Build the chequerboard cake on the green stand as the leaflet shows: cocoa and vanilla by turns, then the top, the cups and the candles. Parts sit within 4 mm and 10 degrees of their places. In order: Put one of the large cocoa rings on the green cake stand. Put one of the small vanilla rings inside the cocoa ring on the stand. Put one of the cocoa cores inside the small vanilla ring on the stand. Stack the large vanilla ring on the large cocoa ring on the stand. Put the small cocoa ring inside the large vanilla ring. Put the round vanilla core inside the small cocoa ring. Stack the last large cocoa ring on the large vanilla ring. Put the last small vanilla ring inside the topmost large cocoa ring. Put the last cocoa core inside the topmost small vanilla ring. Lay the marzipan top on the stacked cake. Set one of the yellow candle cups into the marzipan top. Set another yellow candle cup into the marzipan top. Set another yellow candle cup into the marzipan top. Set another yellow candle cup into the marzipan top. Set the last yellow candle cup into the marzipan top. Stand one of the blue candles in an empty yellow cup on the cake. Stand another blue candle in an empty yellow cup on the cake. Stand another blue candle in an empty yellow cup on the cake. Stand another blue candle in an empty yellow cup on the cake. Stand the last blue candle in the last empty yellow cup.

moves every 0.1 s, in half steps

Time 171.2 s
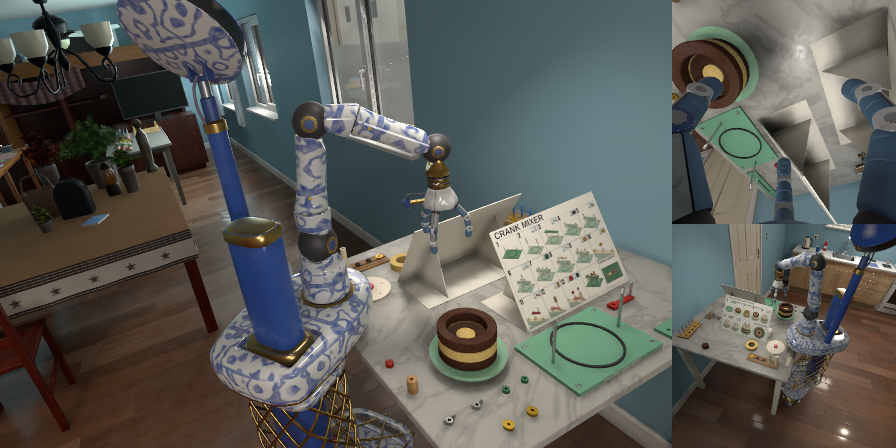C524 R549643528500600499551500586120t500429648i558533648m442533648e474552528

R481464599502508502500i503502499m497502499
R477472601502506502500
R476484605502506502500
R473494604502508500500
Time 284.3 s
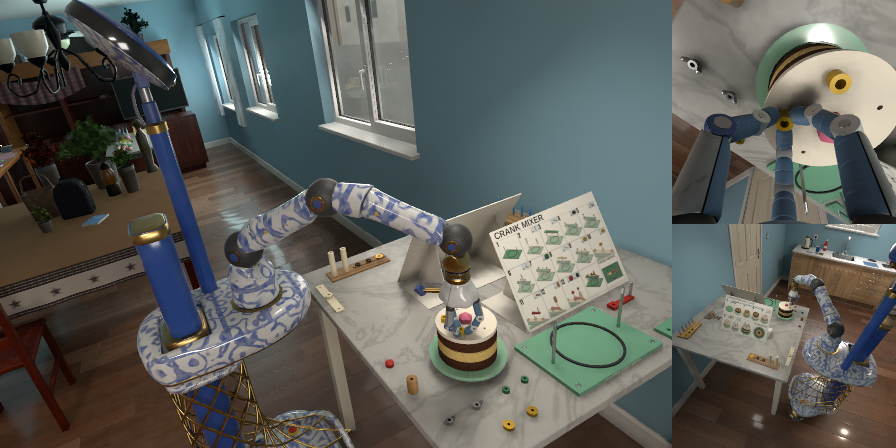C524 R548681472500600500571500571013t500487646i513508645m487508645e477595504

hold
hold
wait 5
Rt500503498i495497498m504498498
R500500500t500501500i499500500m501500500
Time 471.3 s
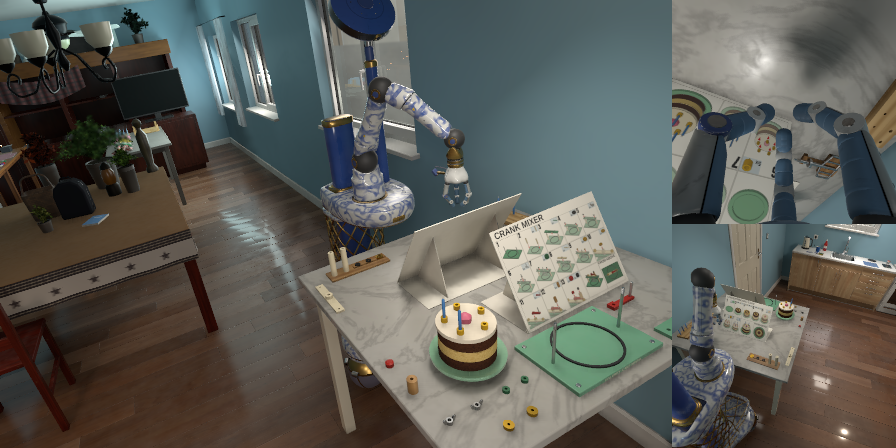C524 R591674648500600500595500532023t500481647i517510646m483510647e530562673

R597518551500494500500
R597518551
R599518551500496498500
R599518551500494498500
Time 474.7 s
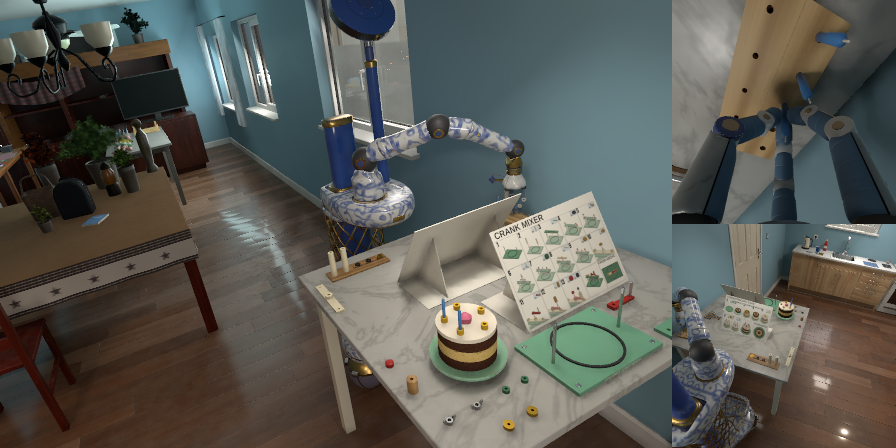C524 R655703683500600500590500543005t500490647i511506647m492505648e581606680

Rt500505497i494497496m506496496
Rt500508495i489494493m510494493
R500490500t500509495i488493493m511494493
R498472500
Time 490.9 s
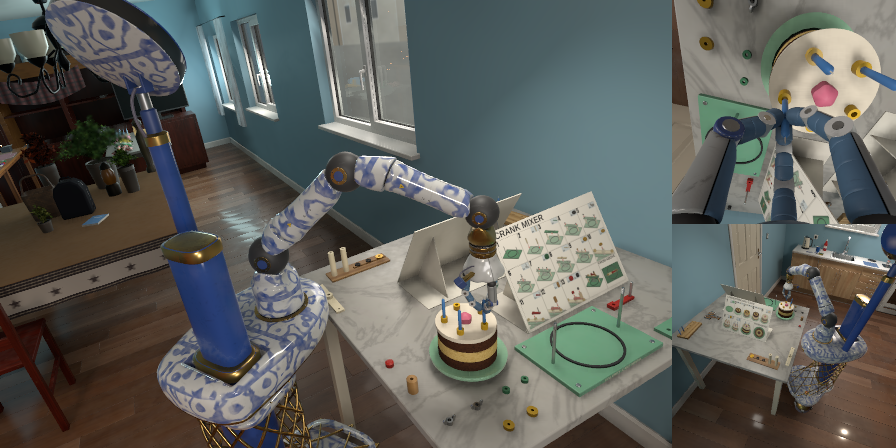C524 R563668474500600500482500598003t500491646i510506646m493504646e491580503

R500508500
R500510500
R500510500
R500508500
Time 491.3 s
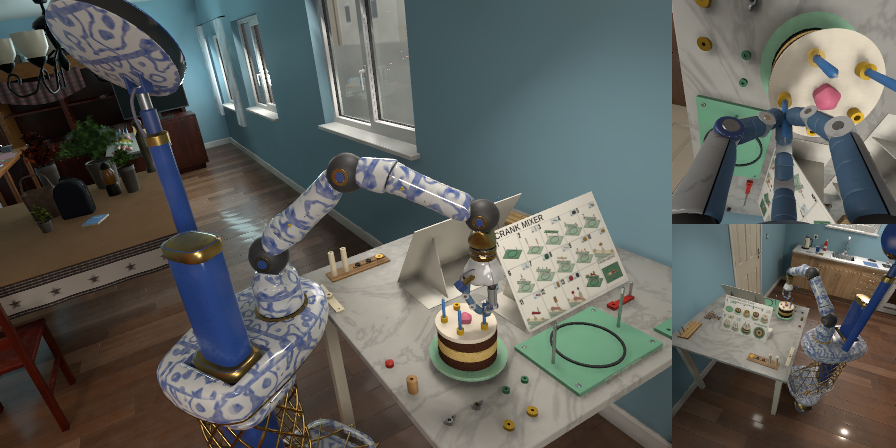C524 R563670474500600500482500598003t500491646i510506646m493504646e492581503

R500508500
R500508500
R500508500
hold
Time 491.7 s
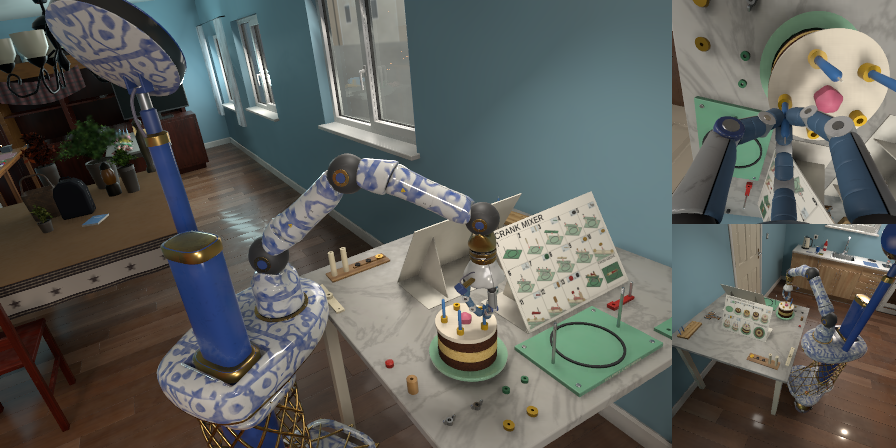C524 R563672474500600500482500598003t500491646i509506646m493504646e492581503

R500502500
hold
hold
hold
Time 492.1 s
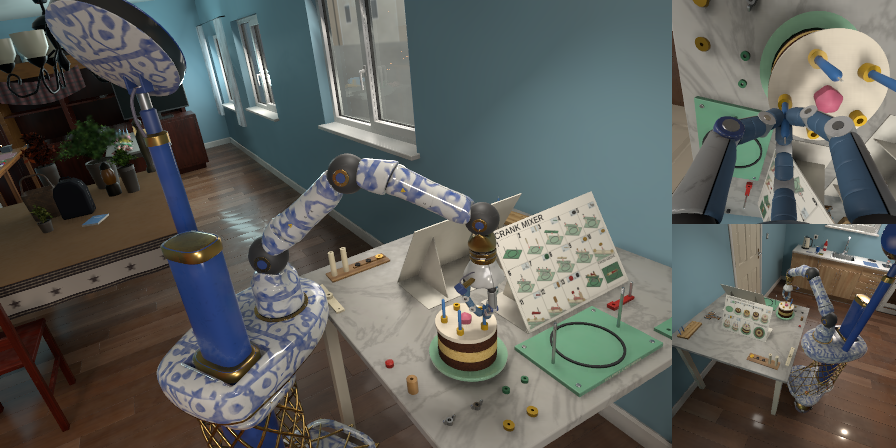C524 R563672474500600500482500598003t500491646i509506646m493504646e492581503

hold
hold
hold
Rt501508496m509497495
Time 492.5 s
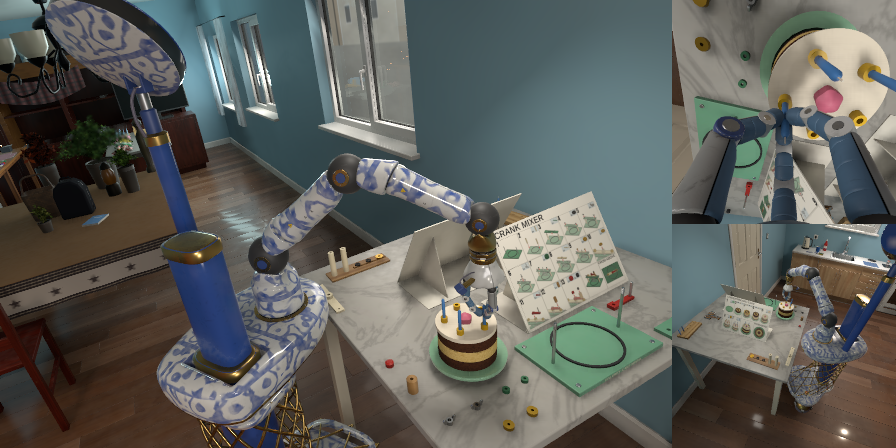C524 R563672474500600500482500598003t500491646i509506646m493504646e492581503

hold
hold
hold
hold
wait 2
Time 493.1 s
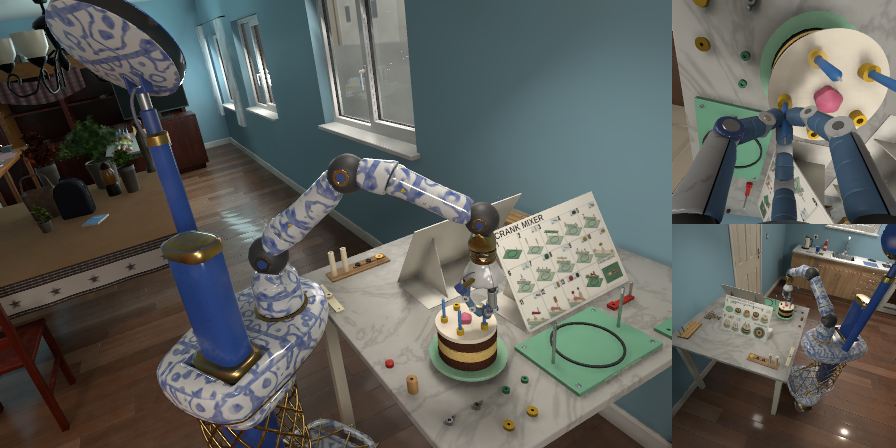C524 R563672474500600500482500598003t500491646i509506646m493505646e492581503

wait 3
R500500500t501506497i492495495m507497496
Rt500502499i497498499m502499499
Rt500499500i501500500m499500500
R500500500t500498500i501500500m499501500
R500498500t500498500i501501500m499501500
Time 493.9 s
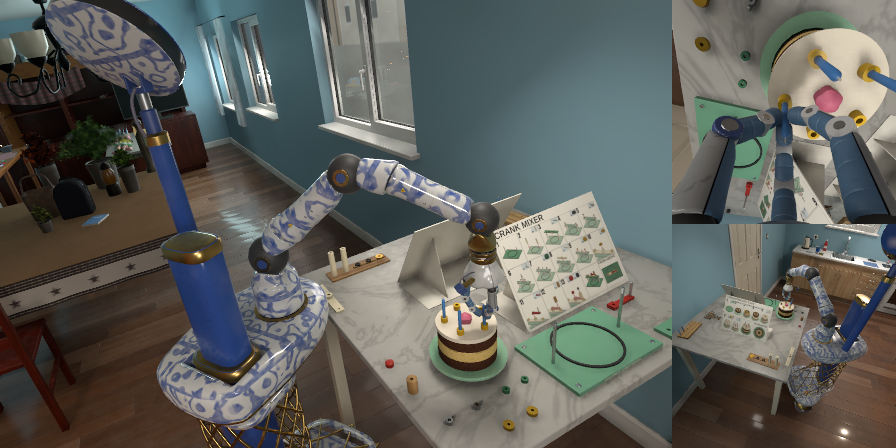C524 R563672474500600500482500598006t500490647i511506646m491505647e492581503

R500496500t500498500i502501500m498501500
R500482500t500494500i505503500m494503500
R500464500t500492500i506504500m493504500
R496446502i504502500
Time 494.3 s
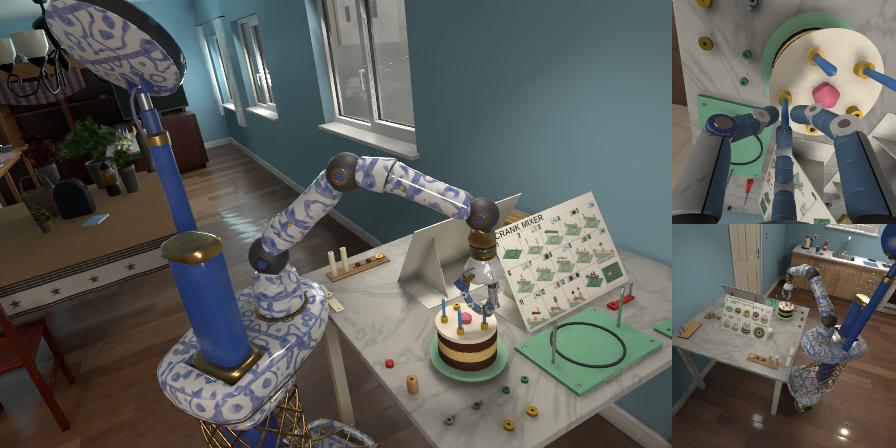C524 R563668474500600500482500598016t500484647i515509646m487508646e491580503

R490436507m496502500
R473446523
R452460545
R435474562
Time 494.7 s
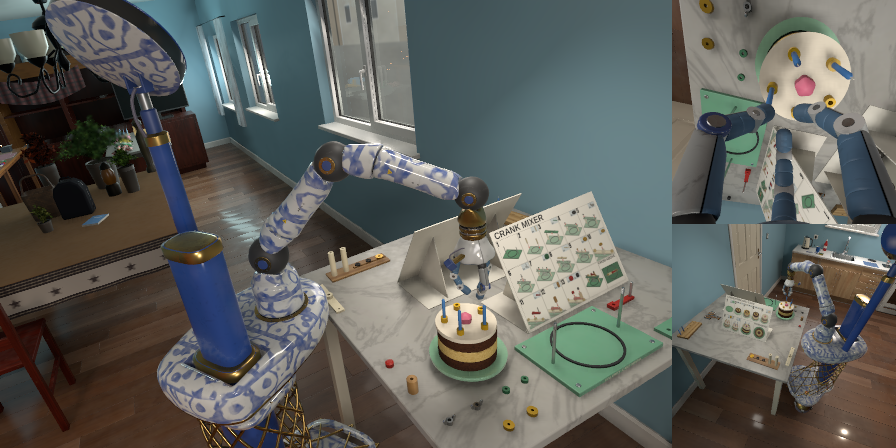C524 R557657479501600500482501598023t500481647i516510646m483510646e483572507

R428484568502502502500
R424492570
R422494570
R422496570
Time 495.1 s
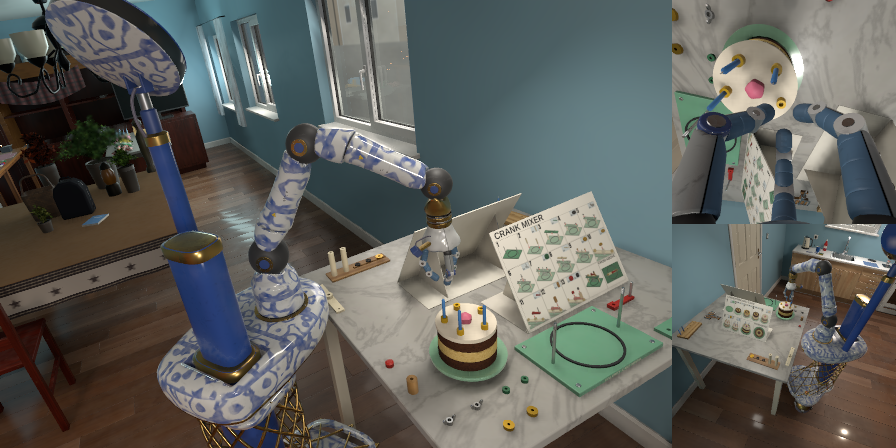C524 R541654493501600500483500599023t500481647i516510646m483510646e467561513

R422498572
R422502572
R426502570
R427504566
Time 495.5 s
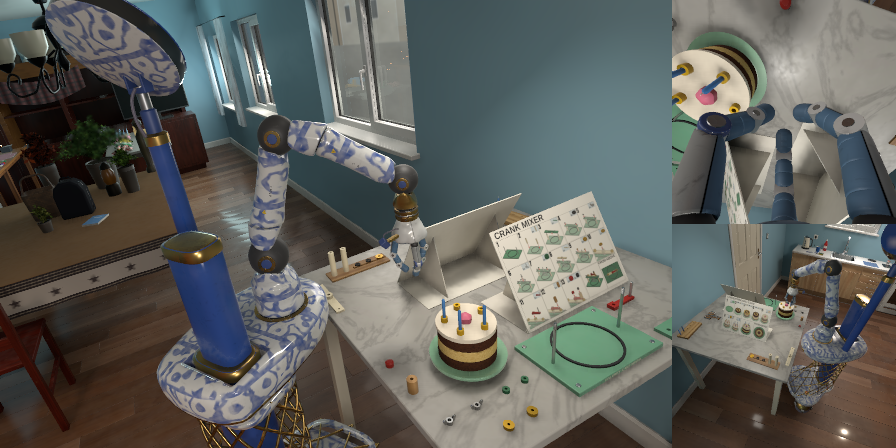C524 R523654508501600500483500599023t500481647i516510646m483510646e451554517

R435504560
R450504547
R466504534
R483502517
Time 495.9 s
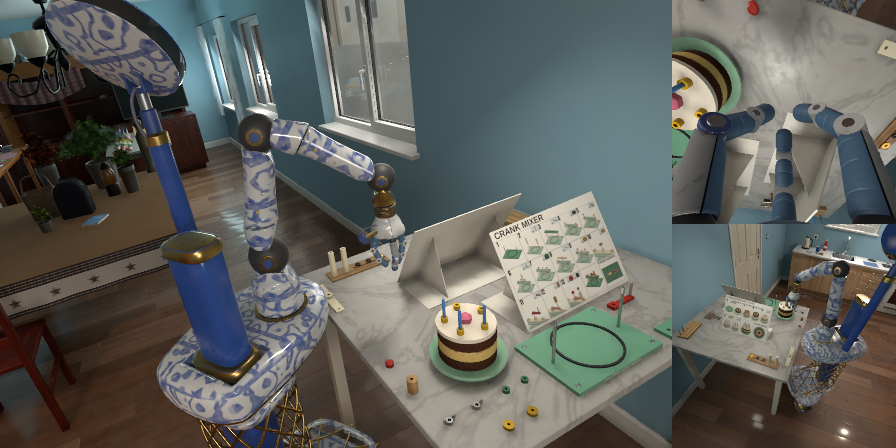C524 R512655518501600500483500599023t500481647i516510646m483510646e441552518

hold
hold
hold
hold
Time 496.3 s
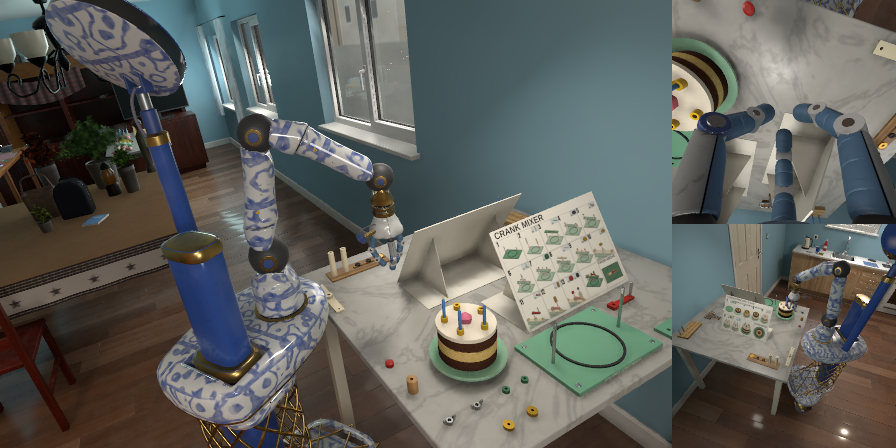C524 R511655519500600500483500599023t500481647i516510646m483510646e440552518

hold
B500501498
B500504495
B499507491
B498510487
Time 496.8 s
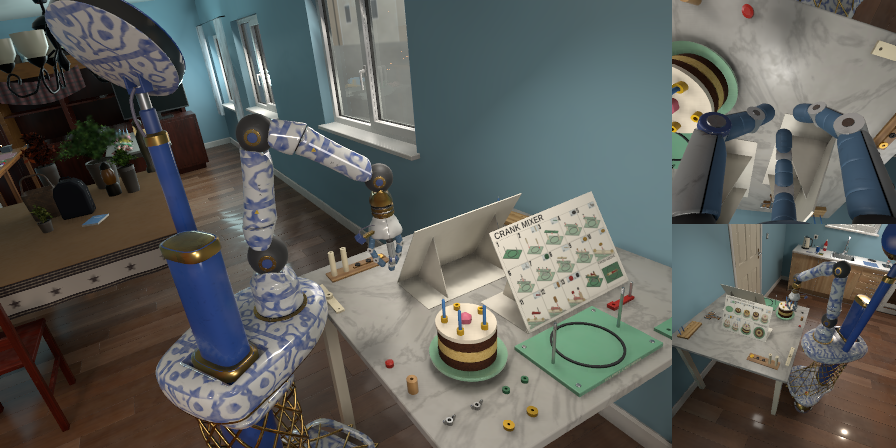C524 R510655519500600500485500599023t500481647i516510646m483510646e439552519

B498512483
B499515479
B498518475
B498521471
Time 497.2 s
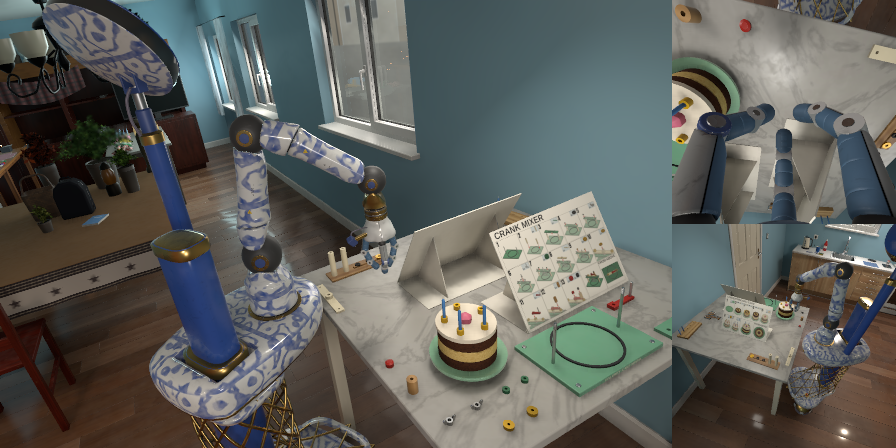C524 R505655516500600500491500600023t500481647i516510646m483510646e434552521

B497523468
R500500500 B497526465
B497529461
B497531458
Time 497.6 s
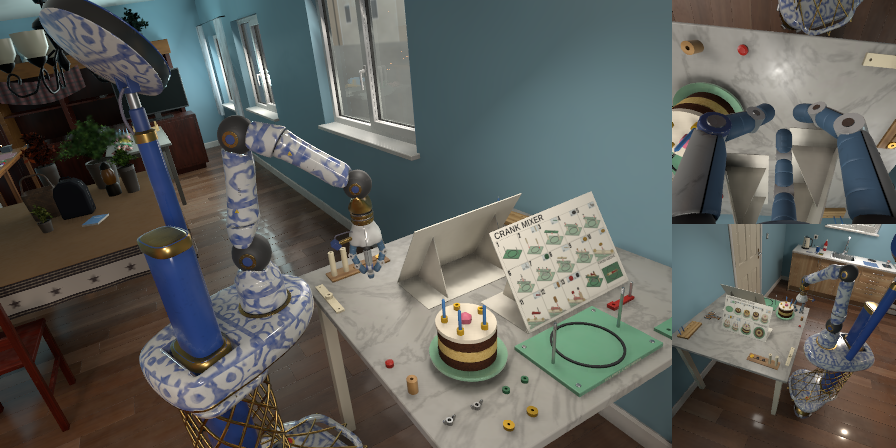C524 R495655512500600500501500600023t500481647i516510646m483510646e426552524

B497534455
B497536452
B497538448
B496540445
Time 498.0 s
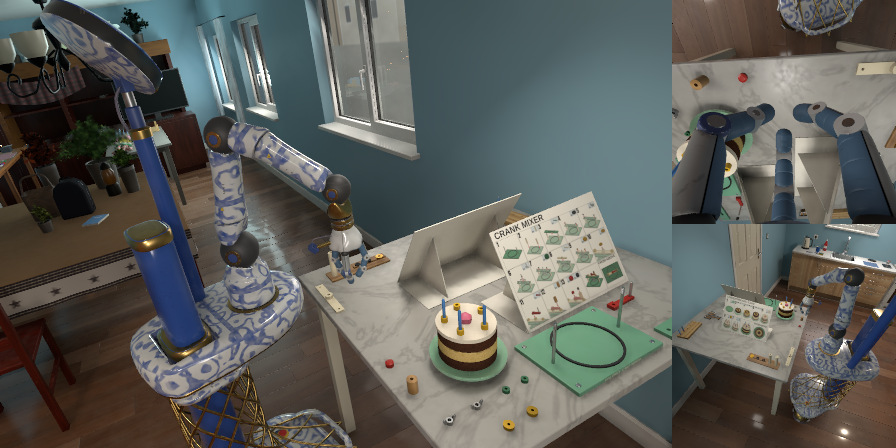C524 R482655509500600500516500599023t500481647i516510646m483510646e415552531

B496541444
B497543442
B497545438
B496547436
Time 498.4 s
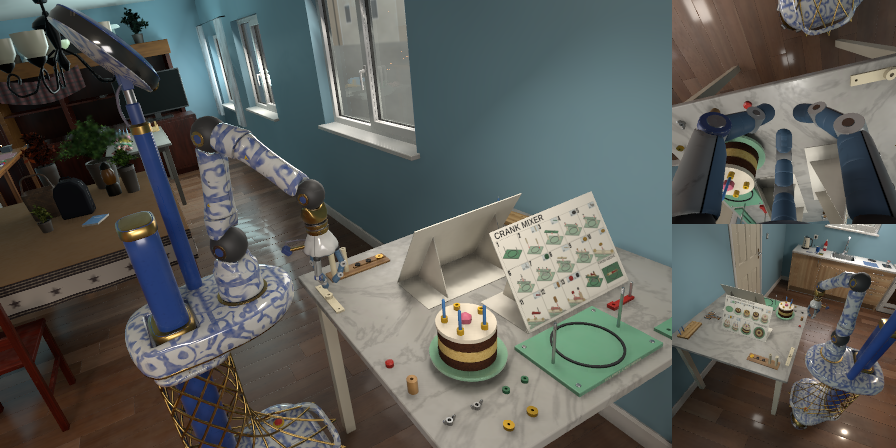C524 R465655507500600500533500594023t500481647i516510646m483510646e403552541

B496548435
B496550432
B496551431
B496552430
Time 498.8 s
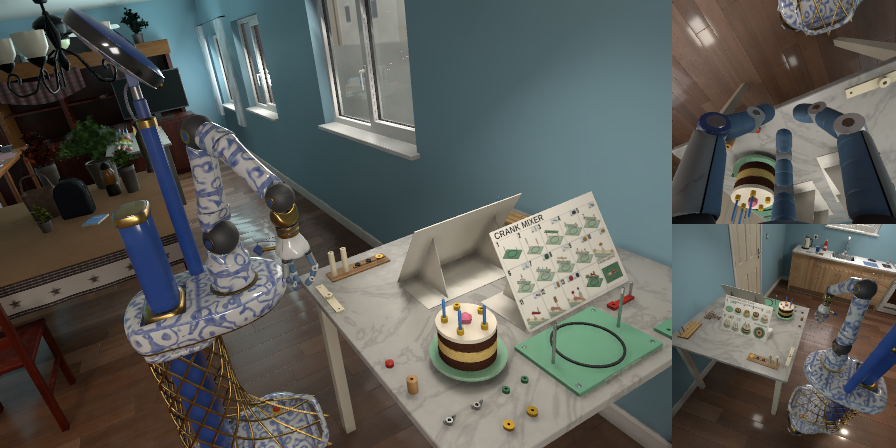C524 R446655510500600500552500586023t500481647i516510646m483510646e392552555

B497553428
B497553427
B496553427
B496554427
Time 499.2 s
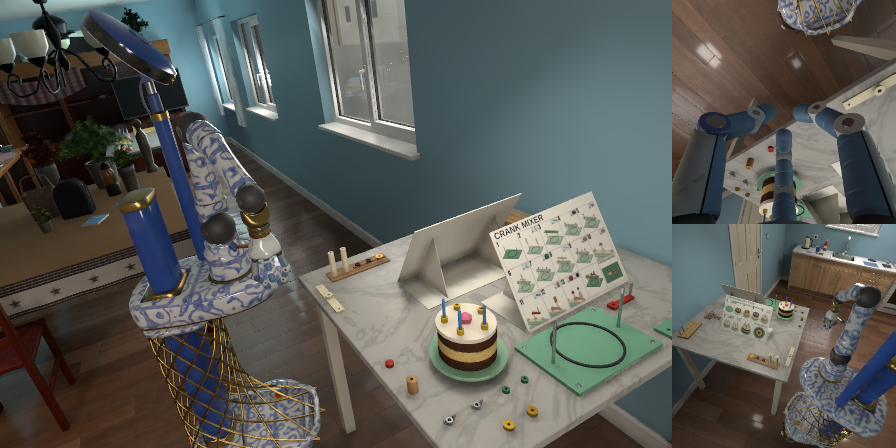C524 R426655516500600500569500572023t500481647i516510646m483510646e384552572

B496554427
B496554427
B496555425
B496554427
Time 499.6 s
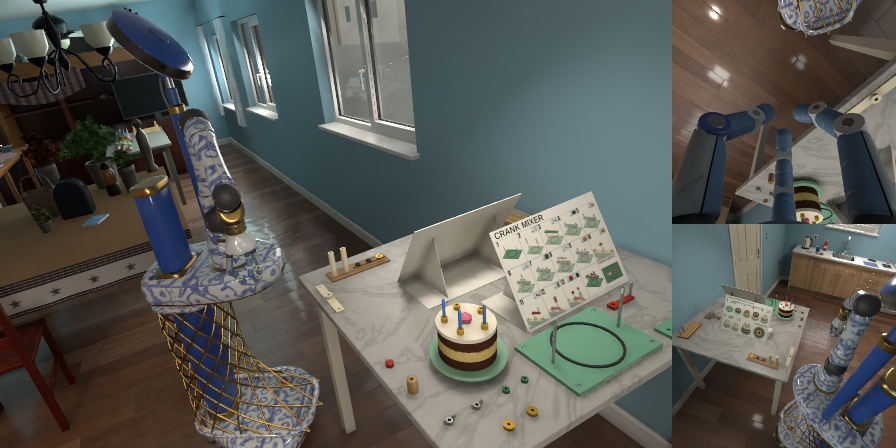C524 R408655527500600500584500555023t500481647i516510646m483510646e380552591

B496554427
B497554427
B497552429
B496551430
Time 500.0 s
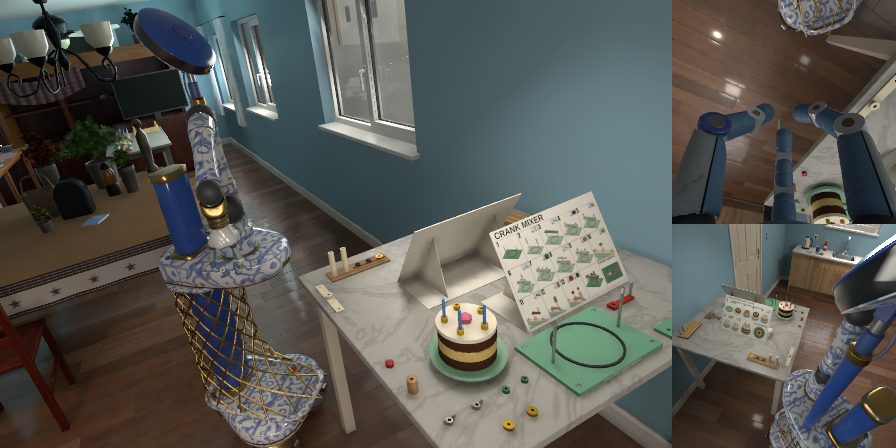C524 R394655542500600500594500535023t500481647i516510646m483510646e380552611

B496551430
B496550433
B496548435
B497547436
